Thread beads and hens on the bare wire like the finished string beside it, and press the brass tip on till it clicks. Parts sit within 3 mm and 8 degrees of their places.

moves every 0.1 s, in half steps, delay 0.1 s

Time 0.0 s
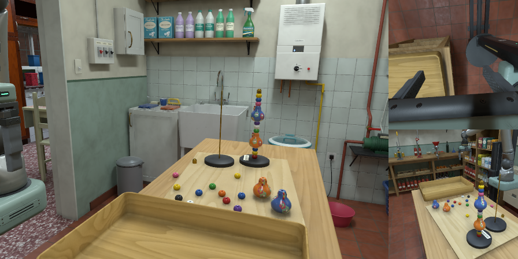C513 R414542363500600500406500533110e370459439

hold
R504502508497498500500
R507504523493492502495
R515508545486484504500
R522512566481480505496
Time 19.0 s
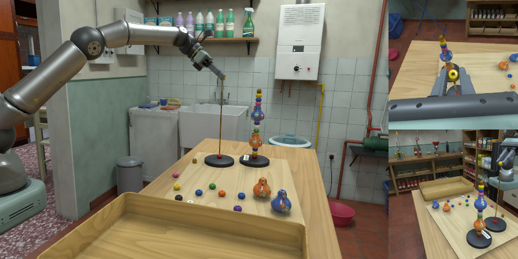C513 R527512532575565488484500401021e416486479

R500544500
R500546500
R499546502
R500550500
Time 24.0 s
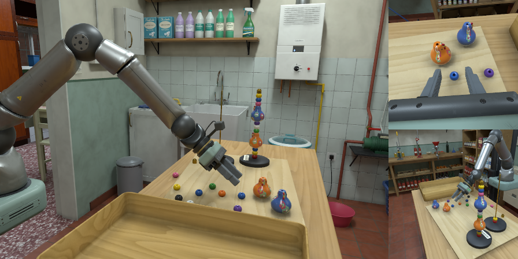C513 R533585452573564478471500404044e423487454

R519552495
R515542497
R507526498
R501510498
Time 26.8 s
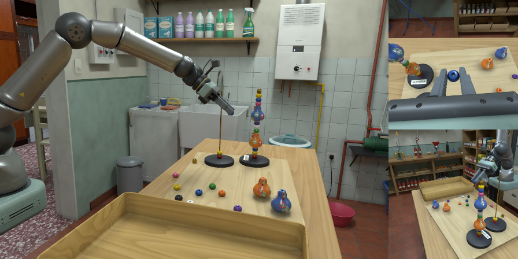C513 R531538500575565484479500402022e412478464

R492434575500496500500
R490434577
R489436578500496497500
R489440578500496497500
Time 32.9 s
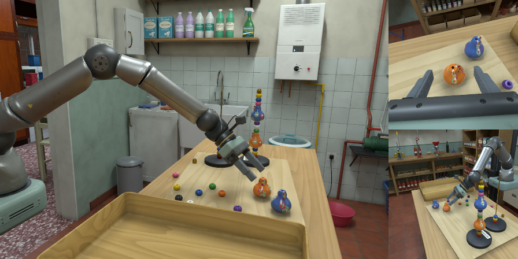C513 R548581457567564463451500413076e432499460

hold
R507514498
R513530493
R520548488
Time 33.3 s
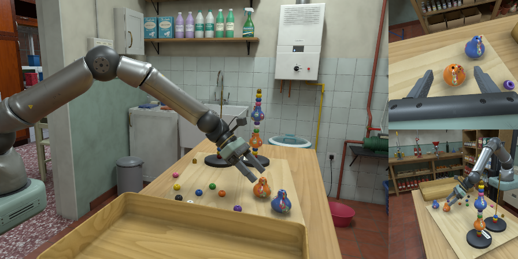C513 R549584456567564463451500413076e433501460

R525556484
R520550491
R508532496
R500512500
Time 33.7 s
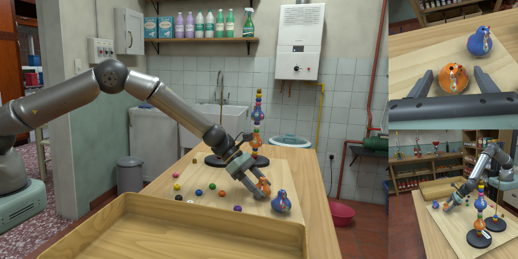C513 R554594454567565463451500413076e438510460

hold
hold
R500500500500500500460
R500500500500500500460
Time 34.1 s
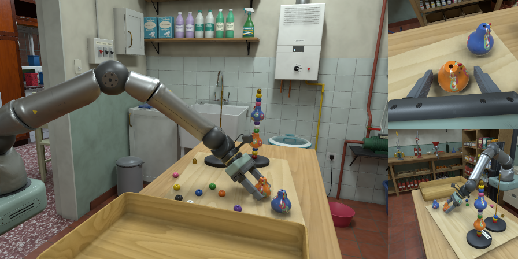C513 R554595454567564463451500413076e439510461

R500500500500500500460
R500500500500500500490
R500498500500500500490
R500482500500500500490
R500462503
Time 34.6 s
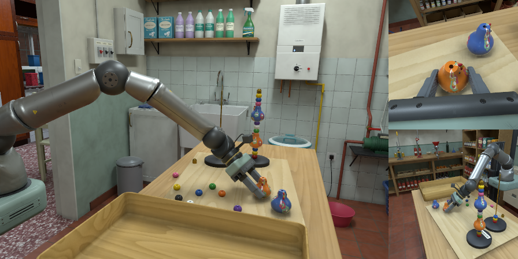C513 R554595454567564463451500413053e439510461

R495436516500498500500
R488416534500494500500e472450493
R479410555500492500500e467446500
R476416565500492500500
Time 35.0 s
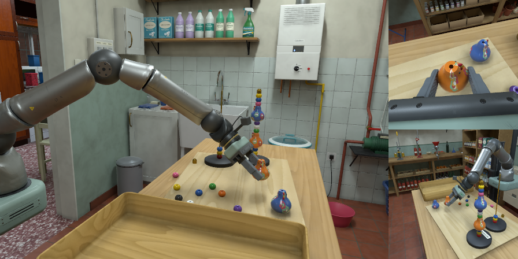C513 R552580459568564465454500411053e435503460

R476420573500490500500
R476420573500490500500
R476420573500490500500
R474418574500490500500
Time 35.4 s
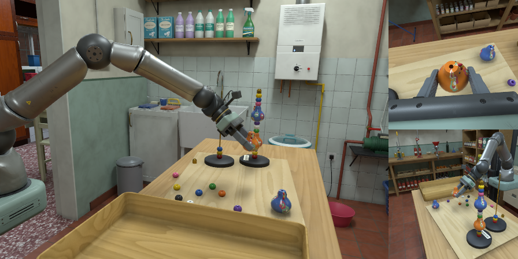C513 R546562475570564470460500408053e427492462

R476418573500490500500
R477420571500490500500
R474422574500490500500
R474422574500490500500
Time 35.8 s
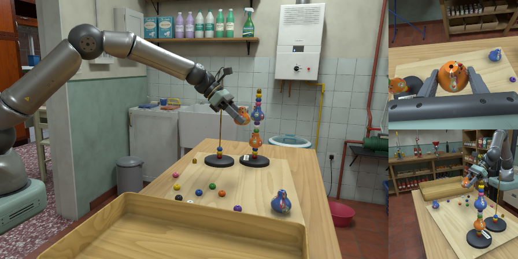C513 R541544491573564475468500405053e420486465

R475424577500490500500e486488512
R475428580500490500500
R475432583500490500500
R473436589500490500500
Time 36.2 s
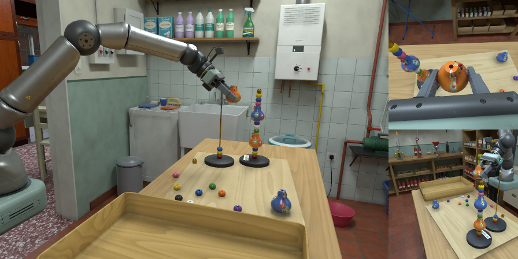C513 R535527508574564481475500403053e416483469

R474448591500490500500
R476458588500490500500
R483474570500492500500
R488488547
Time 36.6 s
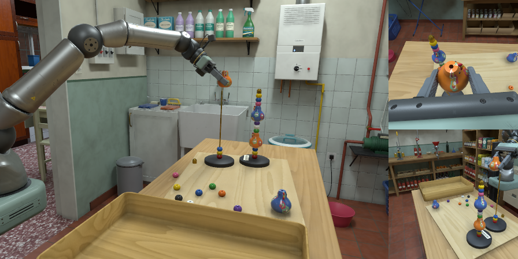C513 R529516527575564486482500402053e415484477

R495496522
R499498507500498500500
R501500498
hold
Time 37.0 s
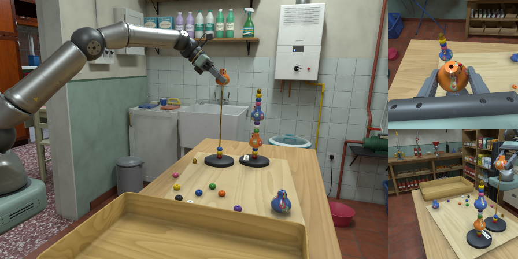C513 R528515532575564488484500401053e415486480

R500504500
R500514500
R500526500
R500530500
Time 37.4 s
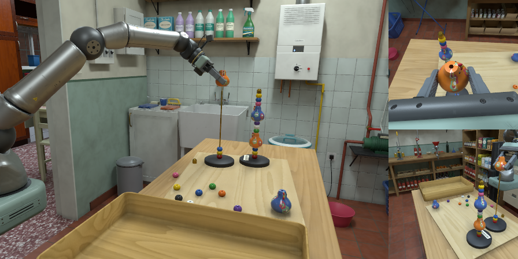C513 R528518532575564488484500401053e415486480

R500532500
R500548500
R500568500
R500588500
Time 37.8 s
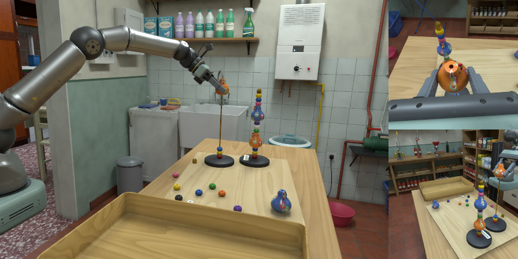C513 R528527532575564488484500401053e415486480

R500596500e513512500
R500602500e515518504
R500602500e515520510
R499602502e516524515
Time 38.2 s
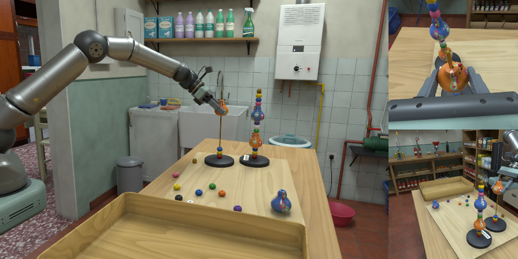C513 R528549532575564488484500401052e417488480

R500600500e516526518
R500598500e518532519
R500590500e516532518
R500566500
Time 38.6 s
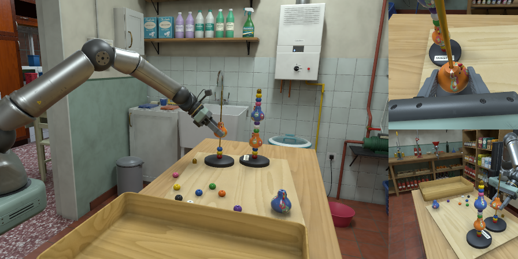C513 R528571532575564488484500401052e421494484

R498542499
R497518500
R500506500
hold
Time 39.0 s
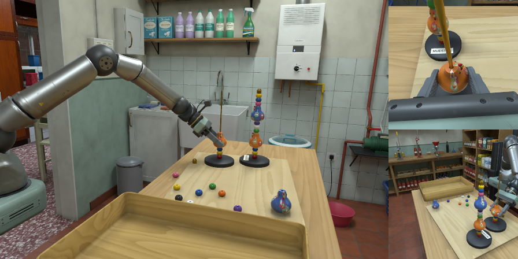C513 R528579532575564488484500401052e423498487

hold
R500498500500500500526
hold
hold
hold
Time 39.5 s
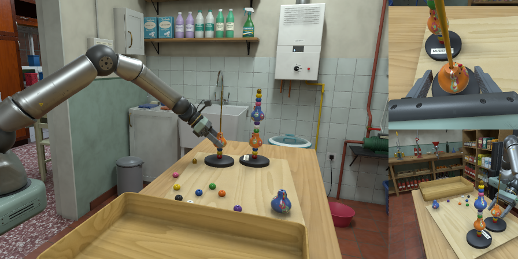C513 R528578532575565488484500401078e423498487

R492498501
R476496504
R452490503500502500500
R427486496500504500500
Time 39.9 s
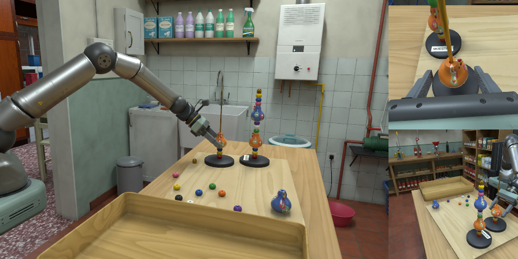C513 R525578532575564488484500401078e422497487

R420490472500510500493
R433504437500518500500e465456483
R452514409500522500494e479466475
R468518396500526500500
